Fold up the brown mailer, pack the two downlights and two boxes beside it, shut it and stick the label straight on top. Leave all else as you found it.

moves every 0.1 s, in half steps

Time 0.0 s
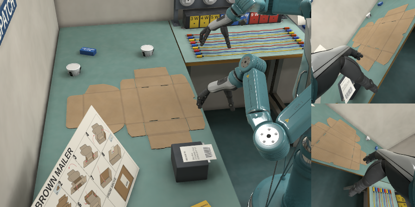C536 R558691623500600500403500525096t515488623i521606624m504606625e624667672 L549708535500600500597500475096t515512623i521394624m504394625e577686460

hold
L504500499500516500500
L512500495499538498500
L514502491497554497500
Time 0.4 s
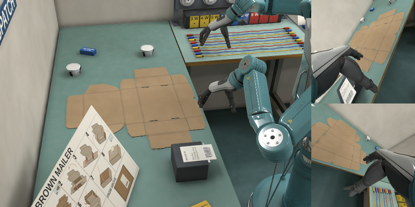C536 R558691623500600500403500525096t515488623i521606624m504606625e624667672 L551708534501600499591499458096t515512623i521394624m504394625e578684456

L516502492497558497500
L516502494497558497500
L516502494499560498500
L516500492499560498500
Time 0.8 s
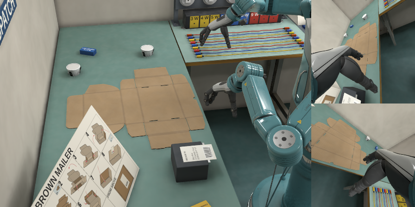C536 R558691623500600500403500525096t515488623i521606624m504606625e624667672 L554709533501600496564496423096t515512623i521394624m504394625e582678447

L516500492497558497500
L516502492497558497500
L516502492497558497500
L516502492497558497500
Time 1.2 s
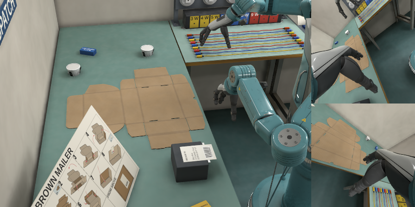C536 R558691623500600500403500525096t515488623i521606624m504606625e624667672 L558709531500600493526493404096t515512623i521394624m504394625e583674443

L516502494497560497500
L514502495499544498500
L507500498499520498500
hold
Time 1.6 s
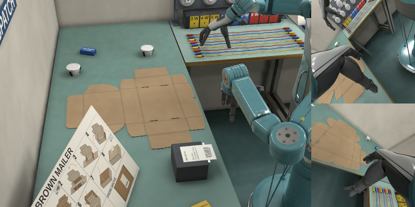C536 R558691623500600500403500525096t515488623i521606624m504606625e624667672 L560709530500600492500492400096t515512623i521394624m504394625e581673444

hold
hold
B501497503
B505490510
B509480519
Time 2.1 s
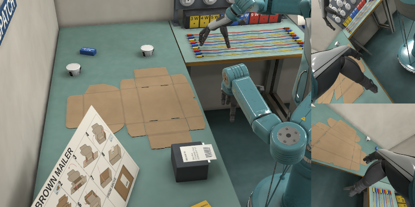C536 R557690623500600500403500523096t515488623i521606624m504606625e622667674 L560709530500600492502492400096t515512623i521394624m504394625e582673445

B514470529
B518461538
B522454545
B525449550
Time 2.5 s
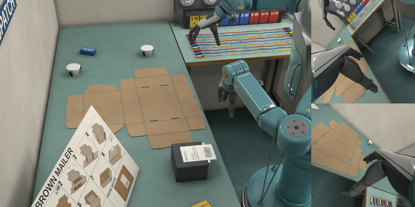C536 R545690629500600500401500512096t515488623i521606624m504606625e605667686 L559709536501600492513491401096t515512623i521394624m504394625e590673454

B528445554
B529443557
B529442557
B528443556
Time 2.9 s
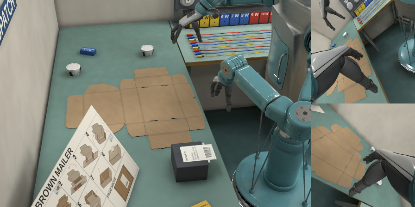C536 R526691634500600500400500495096t515488623i521606624m504606625e574667701 L555709546503600492530491405096t515512623i521394624m504394625e600673470

B527446553
B524451549
B521458543
B517465535
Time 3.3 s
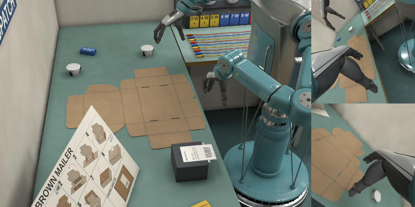C536 R508691636500600500402500480096t515488623i521606624m504606625e546667709 L550709553504600492544491411096t515512623i521394624m504394625e607673485

B513473527
B508482518
B503492508
hold
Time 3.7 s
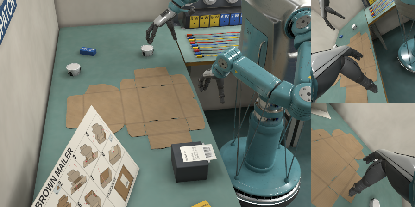C536 R501691636500600500403500474096t515488623i521606624m504606625e535667711 L548709556505600492549491413096t515512623i521394624m504394625e609673491

hold
hold
hold
hold
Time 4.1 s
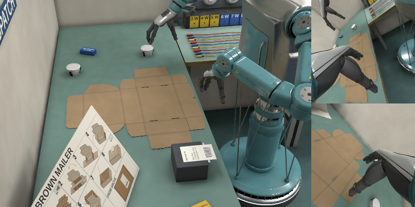C536 R502691636500600500403500474096t515488623i521606624m504606625e535667711 L549709555505600493549491413096t515512623i521394624m504394625e609673491

hold
Lt502499500i500499499
Lt527482502i501494497m500494499
Lt554452492i503477488m500480496
Lt555425473i504470481m500467488
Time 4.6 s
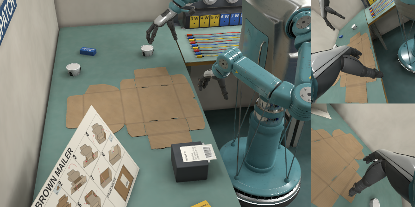C536 R502691636500600500403500474096t515488623i521606624m504606625e535667711 L549709555505600493549491413088t559482622i523379617m504379623e609673491

Lt523413456i504474480m500467484
Lt488429459m500479486
Lm500490491
Lt488487492i501499499m500495494
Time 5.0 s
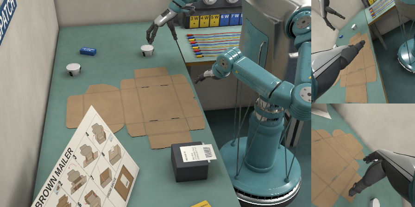C536 R502691636500600500403500474096t515488623i521606624m504606625e535667711 L549709555505600493549491413029t562400576i526360600m504351607e609673491

Lt494500504i501506506m500513510
Lt493509512i502515513m501563521
Lt485515516i503519514m501602490
Lt477519513i502520513m501587448
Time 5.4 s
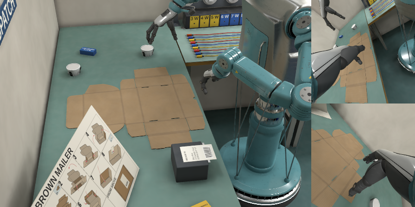C536 R502691636500600500403500474096t515488623i521606624m504606625e535667711 L549709555505600493549491413000t549410591i529377614m505440614e609673491

Lt480511506i501515508m500542444
Lt488506501i500509505
Lt496503500i499505502
Lt500504502m500499494
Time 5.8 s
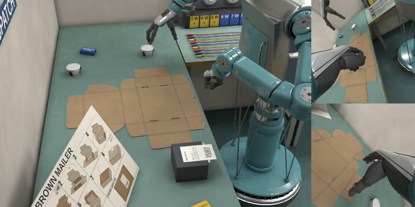C536 R502691636500600500403500474096t515488623i521606624m504606625e535667711 L549709555505600493549491413000t533419593i529389621m505460568e609673491

Rt502501500i500502499 Lt500503501
Rt527518502i501506497m500506499
Rt554548492i503523487m500519496
Rt555575473i504533479m500533488
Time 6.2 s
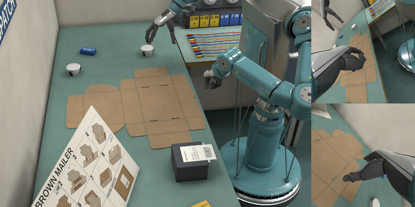C536 R502691636500600500403500474086t558518622i523618619m504620623e535667711 L549709555505600493549491413000t533422594i529390621m505459564e609673491

Rt523587456i505532475m500533484
Rt488571459i503520481m500521486
Rt478541475i502508491m500510491
Rt489513492i501500500m501506495
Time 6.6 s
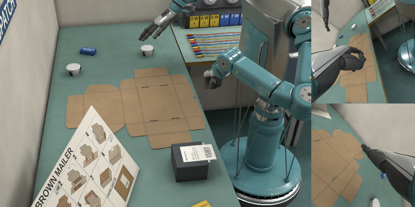C536 R502691636500600500403500474029t562601576i526640601m504649607e535667711 L549709555505600493549491413000t533422594i529390621m505459564e609673491

Rt494500503i501498502m500487509
Rt493491512i502486511m501430519
Rt485485516i502481514m501395486
Rt477481513i502481512m501415449
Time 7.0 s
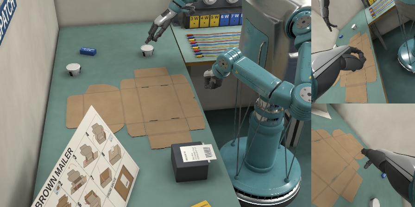C536 R502691636500600500403500474000t549589590i528620617m505557611e535667711 L549709555505600493549491413000t533422594i529390621m505459564e609673491

Rt480486507i501488506m501463443
Rt488493502
Rt496497501i500498500
Rt500498501i500501499m500500496
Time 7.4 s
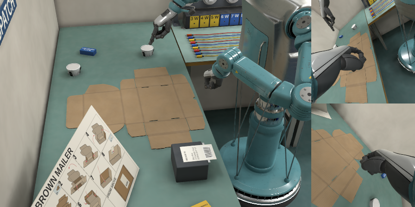C536 R502691636500600500403500474000t533580594i528608623m506540566e535667711 L549709555505600493549491413000t533422594i529390621m505459564e609673491

R490510500t500498500 L486504497500494500500
R464534497500502498500 L456512487500480500500
R439558496501504496500 L428518481500466500500
R425568494501506496500 L412522479500460500500
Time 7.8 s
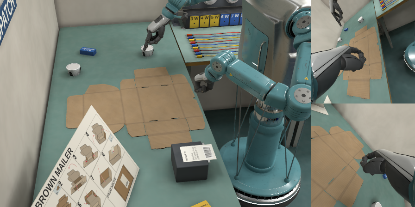C536 R493699636502600500403502476000t533578594i528607624m506540564e535669710 L538712553506600494563491423000t533422594i528390621m505459564e606675493

R423572494501506496500 L408522480500458502500
R423572494500504498500 L406522480500458502500
R421572495500504498500 L406522482500458502500
R421574495500506498500 L405524484500458502500
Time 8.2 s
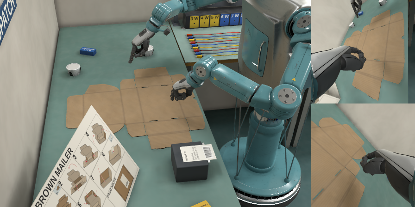C536 R476714635505600501402505480000t533578594i528607624m506540564e534674704 L518717549508600496584491446000t533422594i528390621m505459564e596679499

R425576494500506498500 L403524485500458502500
R433582494500504498500 L401524485500458502500
R448586496500504498500e494516455 L398522486498456501500
R470586497500504498500 L398522488498456501500
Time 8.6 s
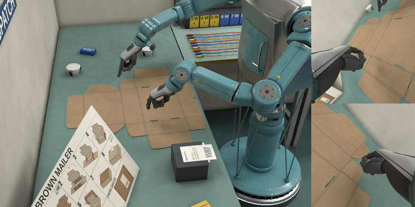C536 R463732634508600502402508483000t533578594i528607624m506540564e532678693 L497722546509600498596490475000t533422594i528390621m505459564e583681510

R486576497500504498500 L398526488500458502500
R497560497 L399538490500458502500
R502538492 L415552496500458502500
R509518480 L448572504497462503500
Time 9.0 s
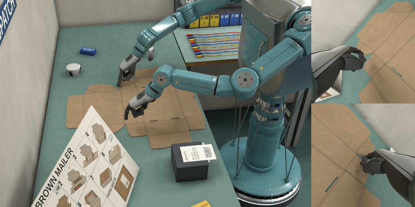C536 R463743633509600502402509485000t533578594i528607624m506540564e533683688 L478731545510600501599490505000t533422594i528390621m505459564e569679527

R514506475i501503498 L476578507497470503500
R512502482i502503498 L493564504500484502500
R506502491i502503497 L498540508
L501520523
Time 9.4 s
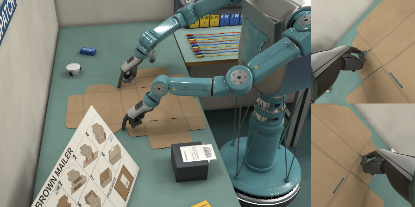C536 R464743630508600502402509485000t533578594i528609622m506540564e534683687 L476743547509600502598491515000t533422594i528390621m505459564e567681535

Ri502502497 L503506532
Ri502502497
Ri501501498 L501500504
Ri501503498
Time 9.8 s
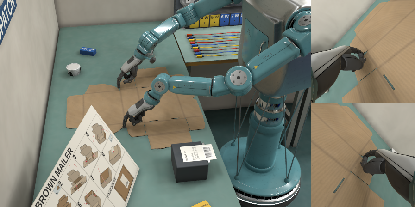C536 R465743630509600502402509485000t533578594i529610619m506540564e534684686 L477743550509600502598491515000t533422594i528390621m505459564e567682537

Ri501505498
R500500502i501505498 L501500502i501501500
R504500509i500499501 L506500508
R512500517i499497502 L512500517e507506487
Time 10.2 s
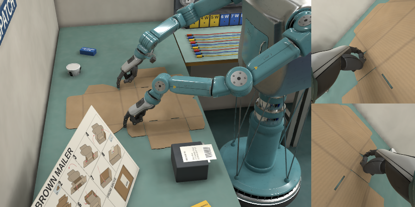C536 R465743631509600502402509485000t533578594i530613619m506540564e534684687 L478743551508600501598491515000t533422594i529390621m505459564e567683536

R522500528i499498502 L522500528e512510484
R530500540i499498501 L530502538i500501501
R534502547i499498501 L534502545i500502501
R534502547i499498502 L536502548
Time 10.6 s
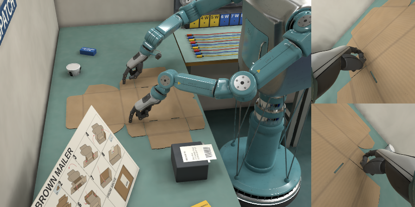C536 R472743639508600502402508485000t533578594i530613619m506540564e537684697 L484743560508600502598492515000t533422594i529389621m505459564e571686533

R533502543i499497502 L535504543
R528502538 L528504536i500502501
R520502527i498494502 L520502527
R513502515i498495502 L512502517
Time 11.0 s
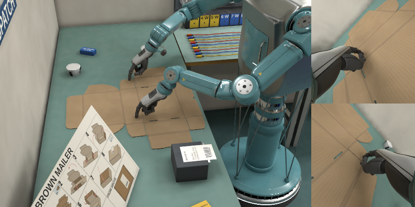C536 R477743646508600501402508485000t533578594i529611621m506540564e541684707 L489743566508600502598492516000t533422594i528389621m505459564e573690533

R506504508 Li500503501
R501504502i499496502
Li501504502
Ri499495502
R501504502i499496501 L503504505
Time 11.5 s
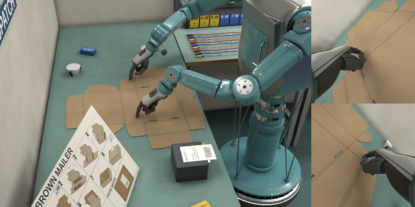C536 R477743646508600501402508484000t533578594i529610622m506540564e542684708 L490743567508600502598492516000t533422594i529389622m505459564e574690533

R506504510 L508504510
R514504518e506492520 L514504518
R524504528e513490532 L522504528
R530504538e521490540 L530504538i501504501
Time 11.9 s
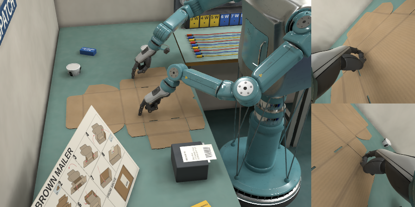C536 R481743651508600501402508485000t533578594i528609622m506540564e544683712 L493743571507600502598492516000t533422594i529389622m505459564e575691533

R536504546500502498500e526488545 L534504545
R538504548i500498501 L536504548499502498500
R536504546 L534504545
R530504538 L530504540
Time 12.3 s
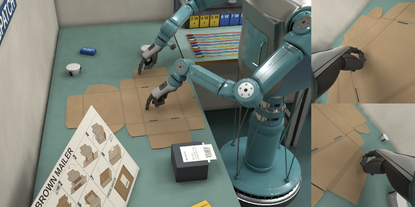C536 R489743660508600501401508485000t533578594i529610621m506540564e550680722 L500743580507600501599493515000t533422594i529390621m505459564e577695535

R521504526 L522504528
R513504515 L512504517
L506504508
R501504502 Li500504501
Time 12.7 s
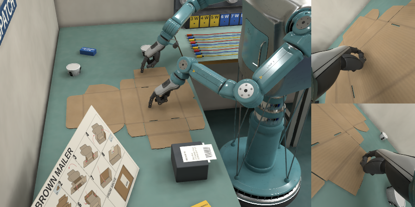C536 R491743663508600501401508485000t533578594i529610621m506540564e552678726 L503743583507600501599493515000t533422594i529390621m505459564e578696537

hold
Li500504501
R493496494i498496501 L495496495
R475474477 L483474477
R452462453 L468462453
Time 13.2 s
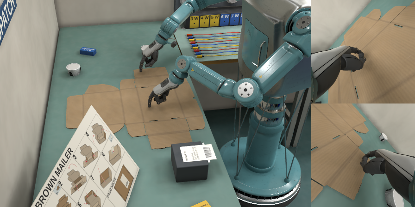C536 R488739660509600501401509485000t533578594i528607622m506540564e551678724 L500739580508600501599492515000t533422594i529393622m505459564e577695536

R430474430i501502500 L453474431i500498500e484466473
R421492419i501503499 L441492418i500497499e483466475
R415500416500498500500 L438498413
R420504421 L440500414
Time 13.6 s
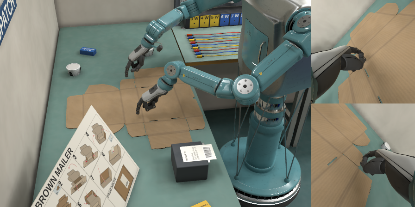C536 R471738643510600502402510485000t533578594i528609621m506540564e539682705 L488738563509600501598491515000t533422594i529391621m505459564e573688531

R430512430 L440498414
R449522449 L443502419500498500500
R473532475 L453512431
R495532488 L467522451
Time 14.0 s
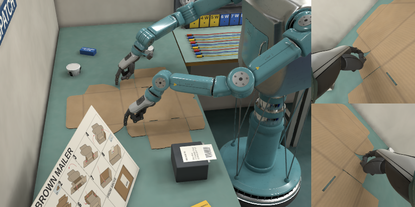C536 R462743634509600502402510484000t533578594i528610621m506540564e533682689 L477739547509600501598490516000t533422594i529390621m505459564e568682533

R509520481e500504490 L483530475500500502500
R512506476 L496532499
L502522519
R503504495i502499501 L502506527
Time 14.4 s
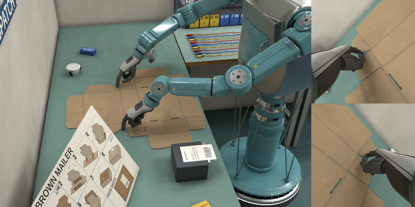C536 R463744631508600502402508485000t533578594i528611621m506540564e533683687 L476744548508600501598492516000t533422594i529390621m505459564e566681536

L504504519
Ri502498501
Li501501501
Ri502499500
R504504501i502499500 L501502502
